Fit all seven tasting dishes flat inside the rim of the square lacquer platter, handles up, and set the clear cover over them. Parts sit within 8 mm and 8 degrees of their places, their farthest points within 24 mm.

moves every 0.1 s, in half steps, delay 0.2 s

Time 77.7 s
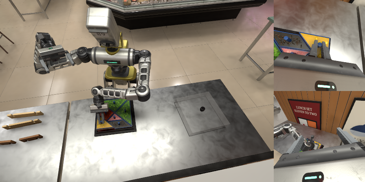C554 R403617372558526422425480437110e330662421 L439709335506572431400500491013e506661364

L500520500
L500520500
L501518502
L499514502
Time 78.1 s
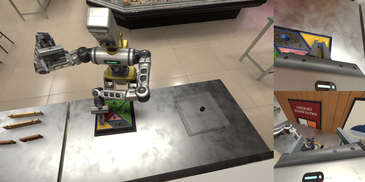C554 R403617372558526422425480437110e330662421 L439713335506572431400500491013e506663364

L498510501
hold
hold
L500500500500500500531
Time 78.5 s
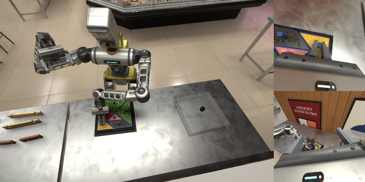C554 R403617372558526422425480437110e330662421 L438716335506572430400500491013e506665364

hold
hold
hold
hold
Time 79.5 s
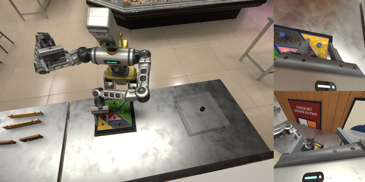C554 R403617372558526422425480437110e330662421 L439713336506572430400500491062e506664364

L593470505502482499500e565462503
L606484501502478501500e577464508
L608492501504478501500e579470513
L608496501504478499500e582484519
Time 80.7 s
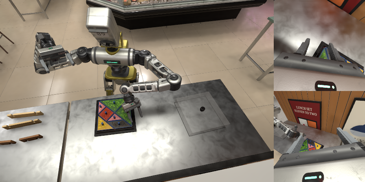C554 R403617373558526422425480437110e330662421 L500701339532575442413500452062e554651378

L605496512502478499500
L606496514502478499500
L606496516502480501500
L605496518501480502500
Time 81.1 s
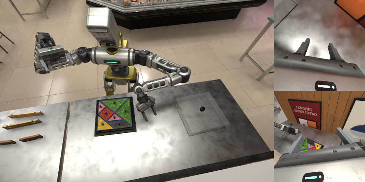C554 R403617373558526422425480437110e330662421 L524700342540577450421500438062e570652393

L603496521501478502500
L603496521502478501500
L604496523502480501500
L603498525502480501500
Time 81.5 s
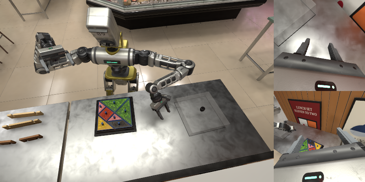C554 R403617373558526422425480437110e330662421 L547699346546578457432500426062e580655412

L603496527500480500500
L601496528500480500500
L602496530502480501500
L602496530501480502500
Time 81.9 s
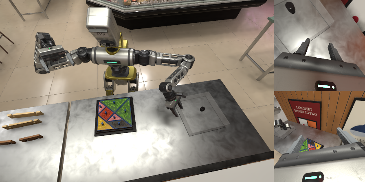C554 R403617372558526422425480437110e330662421 L570699351551579466444500417062e584658428

L598496531501482502500e498512546
L587496528501484502500e498512532
L573498523501486502500e498508521
L555498518500488500500e499508517
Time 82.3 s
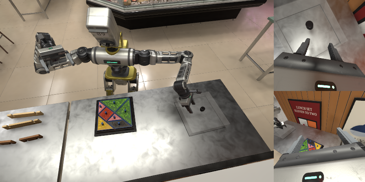C554 R403617373558526422425480437110e330662421 L593698358554580475457500410062e585660440

L536498511500492500500e500502506
L516500506
hold
L500500500
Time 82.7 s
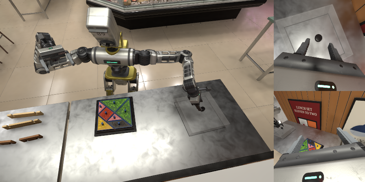C554 R403617373558526422425480437110e330662421 L606697362555581480466500406062e585662444

hold
L502502499
L509510495
L517520493
L524532491
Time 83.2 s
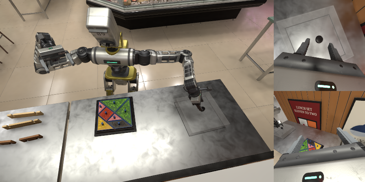C554 R403617373558526422425480437110e330662421 L607698362555581480466500406062e585662444

L526542491499500498500
L521538492
L512526497
L504512499500500500500
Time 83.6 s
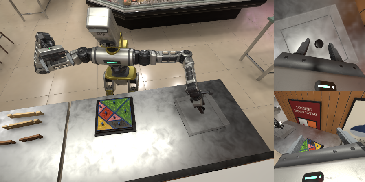C554 R403617373558526422425480437110e330662421 L612706360556581480466500406062e585661443

hold
hold
L500500500500500500460
L500500500500500500460
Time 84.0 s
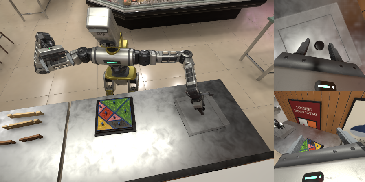C554 R403617373558526422425480437110e330662421 L613708360556581480466500406062e585661443

L500500500500500500460
L500500500500500500490
L500500500500500500490
L500500500500500500490
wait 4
L500486500
L500468500
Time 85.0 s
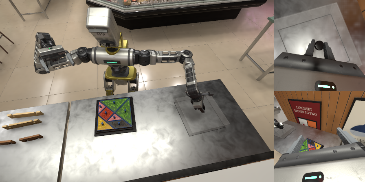C554 R403617373558526422425480437110e330662421 L613708360556581480466500406029e585661443

L497442497
L490424493499504498500
L466422476499512498500
L443432460498520501500
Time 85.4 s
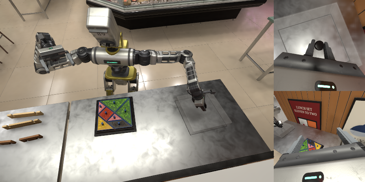C554 R403617372557526422425480437110e330662421 L612699360555581480466501406029e585661443

L427454448498528501500
L418476446499532498500
L413490450499532498500
L408496455500532500500
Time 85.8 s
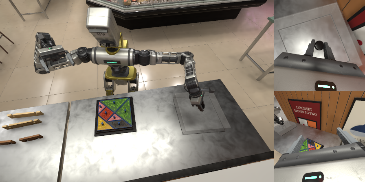C554 R403617372557526422425480437110e330662421 L599687350551581471450500414029e585659437

L408498459500532500500
L405498464500532500500
L402496469500532500500
L402496476500530500500
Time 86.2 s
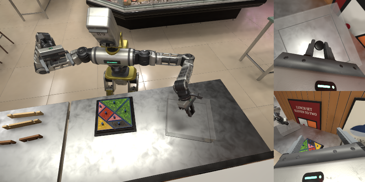C554 R403617372557526422425480437110e330662421 L579687340543581459430501429029e585657429

L401498482500530500500
Re499500498 L399498489498532501500e491486469
L398498493498532501500e491486469
L398496499500532500500e488486464
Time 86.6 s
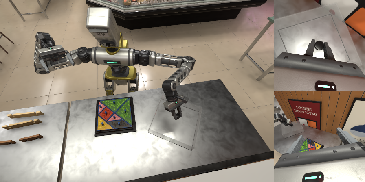C554 R403617372557526422425480437110e330662421 L557687335532581450415501448029e583656420

L397498504502532501500
L396496508500530500500
L396498513500530500500
L397498516500530500500
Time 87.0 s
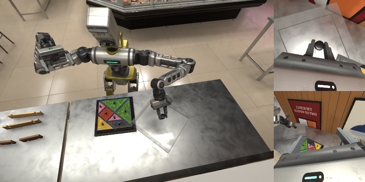C554 R403617372557526422425480437110e330662421 L534687335518581444405500470029e580653412

L398498520498530501500e472482454
L398498522498528501500e470478452
L397496525500528500500
L396498529500528500500
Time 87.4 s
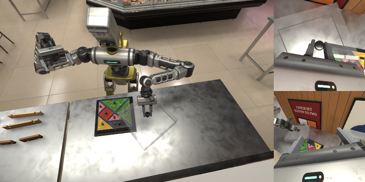C554 R403617372557526422425480437110e330662421 L511687339505581441400501493029e575650402

L398498531501528502500
L399498532501528502500
L400498534500528500500e439478446
L398498535500528500500
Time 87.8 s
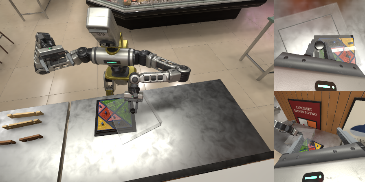C554 R403617372557526422425480437110e331662421 L488687345492581442401500514029e565647389

L398498537500528500500
L404504537500528500500
L423520530500522500500
L444534522499514502500
